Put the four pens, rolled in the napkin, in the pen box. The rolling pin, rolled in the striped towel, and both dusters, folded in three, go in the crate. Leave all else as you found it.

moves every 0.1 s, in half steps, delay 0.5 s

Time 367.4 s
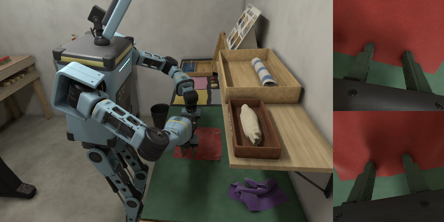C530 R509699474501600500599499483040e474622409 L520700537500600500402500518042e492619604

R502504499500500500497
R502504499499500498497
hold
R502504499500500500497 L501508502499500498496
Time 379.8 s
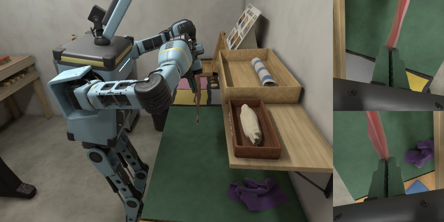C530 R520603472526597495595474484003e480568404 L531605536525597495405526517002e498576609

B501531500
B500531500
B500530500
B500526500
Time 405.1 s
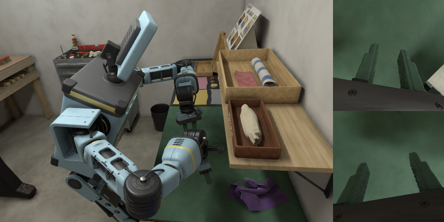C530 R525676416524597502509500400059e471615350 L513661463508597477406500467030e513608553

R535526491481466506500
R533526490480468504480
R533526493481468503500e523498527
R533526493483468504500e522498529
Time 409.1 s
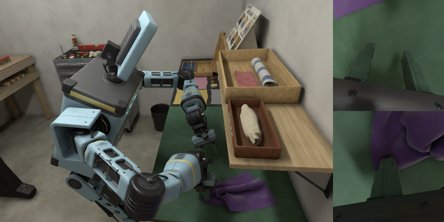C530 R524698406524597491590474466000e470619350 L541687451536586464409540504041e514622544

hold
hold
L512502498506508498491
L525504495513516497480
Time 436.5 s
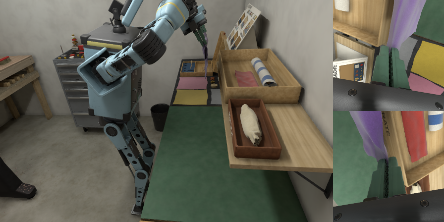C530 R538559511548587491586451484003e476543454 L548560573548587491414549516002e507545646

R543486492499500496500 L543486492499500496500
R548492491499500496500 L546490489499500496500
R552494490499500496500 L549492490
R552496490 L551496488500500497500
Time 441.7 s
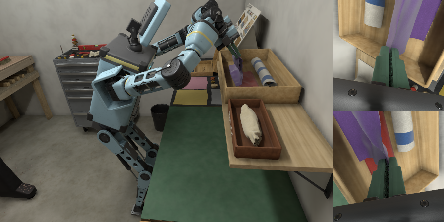C530 R576581504558581489580441485003e500579463 L585582567557581489420558514002e526581629

R532530494 L533530496
R530528492 L530528495500500500500
R527526495 L527524495
R525522495500500500500 L525520495
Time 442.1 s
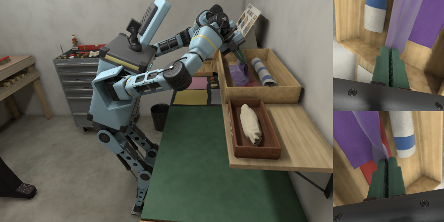C530 R582587503557582490580442485003e501582464 L592588565557581489420558514002e527584627

R519516497 L519516494500500500500
R513512497 L513514497
R507506499
L503502500
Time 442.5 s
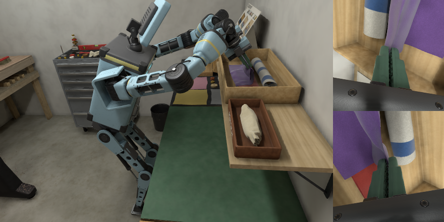C530 R589593502557582490580442485003e503585466 L599594564557582490420558515002e528586624

R500500500
L500500500
hold
hold
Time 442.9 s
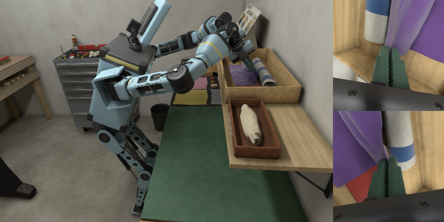C530 R592596501557582490580442485003e504586467 L602597564556582490419557515002e528587622

hold
hold
R506494498 L507496499
R512488498 L513492497
R514488498 L513490497
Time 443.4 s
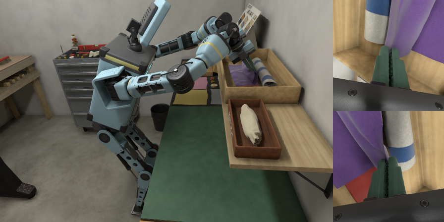C530 R592596501557582490580442485003e504586467 L602597564557582490420558515002e528587622

R512492498500500500500 L512494498
R504498499500500503500 L504500499501500502500
R498504501 L499506498500500503500
R494508502500500503500 L494510500501500504500
R490512501501500504500 L493512504501500504500
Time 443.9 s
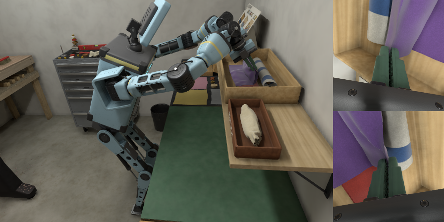C530 R594594501556582490581443485003e505585470 L604596563556582490419557515002e528586620

R488510502501500507500 L487510503501500507500
R486508502502500509500 L485508505502500509500
R483506504502500509500 L481508503502500509500
R480506504501500510500 L477508504502500509500
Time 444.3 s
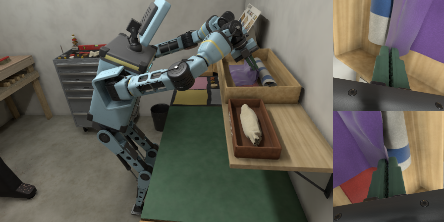C530 R594595501555583490582444485003e505584471 L604597563555583490418556515002e528586619

R477506504502500512500 L477508507501500510500
R475506505502500512500 L478508505502500512500
R478508505502500512500 L477510504503500513500
R480510504503500513500 L479510503505500515500
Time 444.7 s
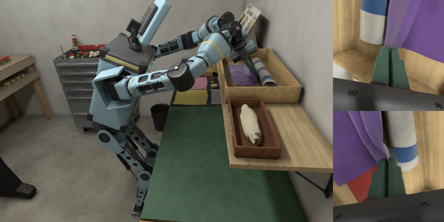C530 R591597501550586491585449484003e505585470 L601599564550586491415551516002e528587619

R480514504503500516500 L480512504503500516500
R480516504503500516500 L480514504503500516500
R480516504503500516500 L480516504503500516500
R480516504503500516500 L480516504503500516500
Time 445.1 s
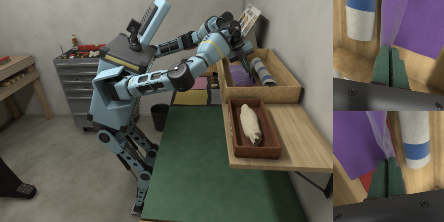C530 R586598502543590492588456484003e505585470 L596600565543590492412544516002e528587620

R480516504503500516500 L480516504503500516500e499496498
R481518503503500516500e500500500 L481518503503500513500e498494501
R481518503503502513500e499498498 L483518504503498513500e498500504
R483518501503502513500e499498496 L483520504503498513500e498500501
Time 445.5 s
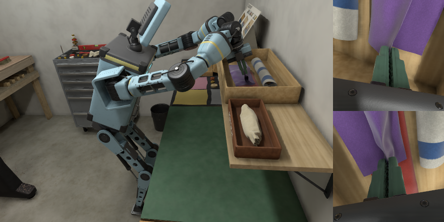C530 R582601503533594494593467483003e505586471 L591603566532594494407533517002e528587619

R486516502502500512500e501498502 L487516503503500513500e497496500
R490514501502500512500e500496503 L490512503502500512500e499496496
R494506502 Le499498498
hold
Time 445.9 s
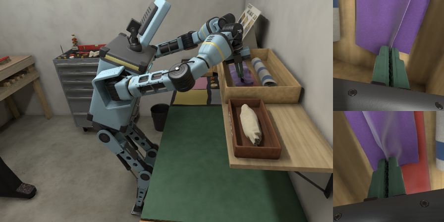C530 R578605504522597496596477482003e505586471 L587607566523597496404523517002e528587619

L500500500
hold
R500500500500500500514 L500502500500500500515
R500502500501500502510 L498502501501500502511
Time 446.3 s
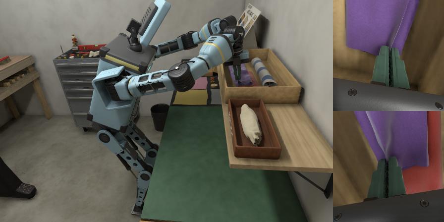C530 R575607504515599497597485482003e505585472 L585610567515599497403516517002e528586619

R497504500500500503500 L498502501500500503500e498492501
R496504501500500503500e495490497 L497504500500500503500e498490504
R494504502500500503503e496488495 L496504501500500503500e500492503
R493504501501500504500e496492495 L493506501501500504500
R493504501e498494494 L491502502
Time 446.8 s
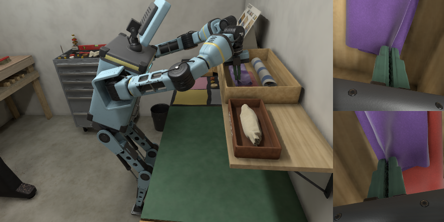C530 R575607504515599497597485482013e505585472 L585610567515599497403516517012e528587618

R493504501e498496491 L491504502500500503503
R488504502500500503500e495496491 L490504503500500503500e501496510
R488504502e496496493 L488504502e501490510
R491502502501500502500 L491500502501500502500e498490507
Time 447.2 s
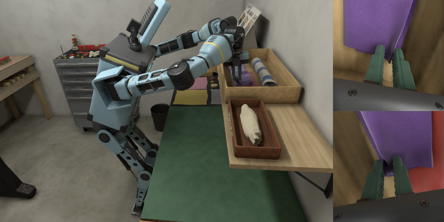C530 R574608505513599497597487482016e505584471 L584611567513599498402513518013e528585619

R496496501 L496494501
R498488501500500497500 L497484500499500498500
R500480500499500496500 L499478498499500496500
R500470500499500496505 L500470500499500493504
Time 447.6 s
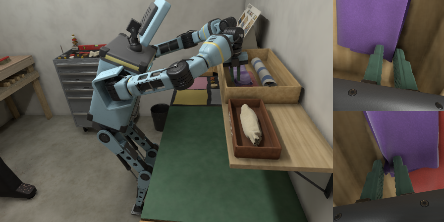C530 R572609505511599497598489482016e504583469 L582611567511599498402511517016e527585621

R500464500498500491500 L500464500498500491500
R503460500497500487505 L502458499498500488505
R504452499497500484500 L505452496498500486500
R507448499497500484505 L506446495497500484505
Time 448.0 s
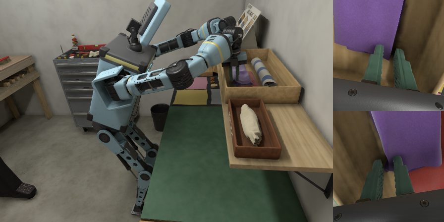C530 R571608505512599498598488482016e503581469 L581609567512599498402512517016e527583622

R509446498497500484500 L506446495496500483500
R507450499497500484504 L506450495496500483504
R506458500497500484500 L507458496497500484500
R504470499497500487500 L505468496498500488500e490480506
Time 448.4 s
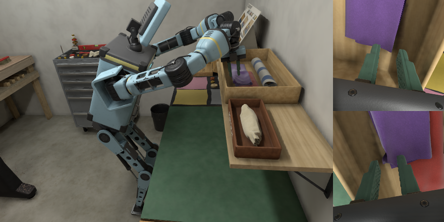C530 R572600505519598496596481482026e502577469 L581601567519598497403519517026e526578622

R503482497 L503482497499500493500
R502494499
hold
L500502500
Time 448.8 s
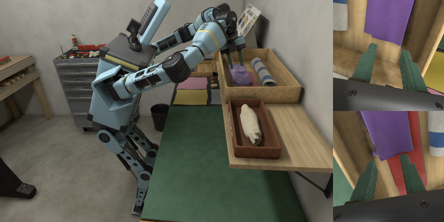C530 R573589505531595494593469482035e500573469 L583590566531595494406531517035e524574622

R498500501500500500509 L496502501500500500509
R484500503e491494487 L483500504
R467498504500500500517e484490475 L470496508500500500518
R450496506e476486465 L455494512e494490539
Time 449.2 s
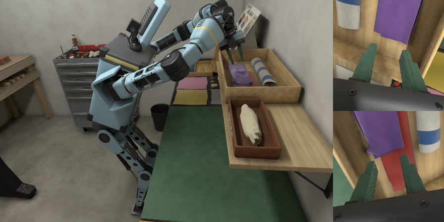C530 R574585505535594493592465483035e500572469 L583587566535593494408536516035e523572623

R440496507501500502509e473484462 L444496514501500502508e485478547
R436496508e466478463 L438496516e483474548
R433498507500500503509e467480465 L436498518500500503509e482476547
R431498509e471488469 L435500519e485482544
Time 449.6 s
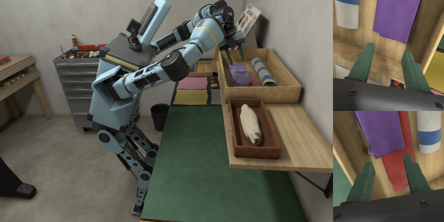C530 R572586505535594493592465483050e498571466 L581587566535593494408536516050e523572626

R433498507501500504507e477494473 L436500518500500503508e486488539
R434506506e479500473 L439506518501500504500e483484536
R434508503501500504509e474494472 L439508518502500506508e480482535
R430516502502500506500e471494469 L437518519501500507500e485492534
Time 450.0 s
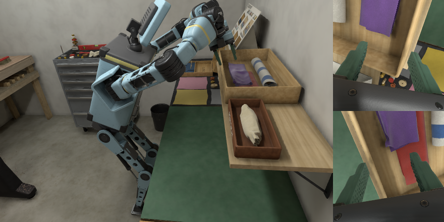C530 R559585506535594493592465483068e491567458 L569586569535593494408536517067e520567636

R426524500502500509507e473502468 L434526522501500507508
R428530501502500509500 L436528523501500507500
R429532500501500507508 L437530522501500507508
R436530499501500507500 L443532520501500507500
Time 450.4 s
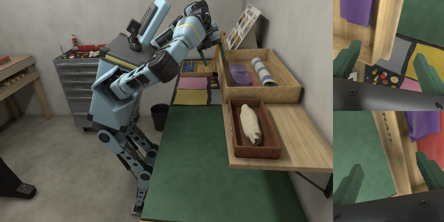C530 R544585508533594494592466483084e486566452 L555586573533594494407534517084e516564644

R443528498501500507508 L449530517502500509508
R456524498501500507500 L462524514
R467520499502500506500 L472518511502500506500
R483510499 L485510505
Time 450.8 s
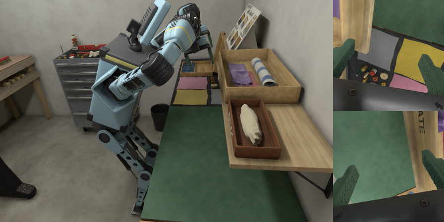C530 R529591508529596495594471482100e481567445 L541592577529596495406530517100e514565652

L496504501
R500500500
hold
hold
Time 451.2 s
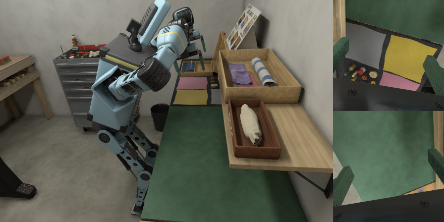C530 R518596507525597495595475482110e478569441 L531597580525597495405525517110e513567656

hold
hold
hold
hold
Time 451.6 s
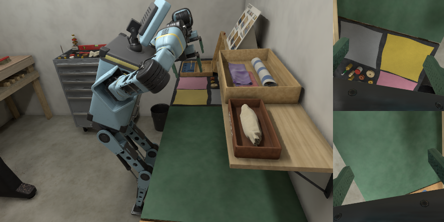C530 R517597507524597496595476482110e478570441 L530598581524597496404524517110e513568656

hold
hold
hold
hold
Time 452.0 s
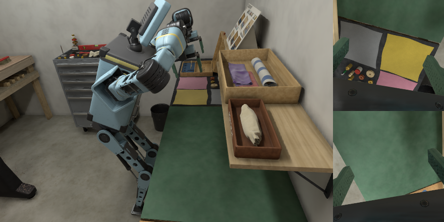C530 R517597507524597496595476482110e478570441 L530598581524597496404524517110e513568656

hold
hold
hold
hold
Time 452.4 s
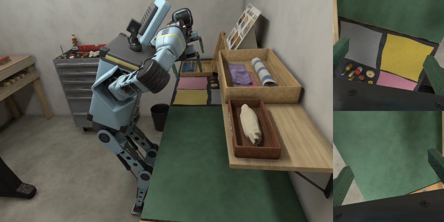C530 R517597507524597496595476482110e478570441 L530598581524597496404524517110e513568656

done
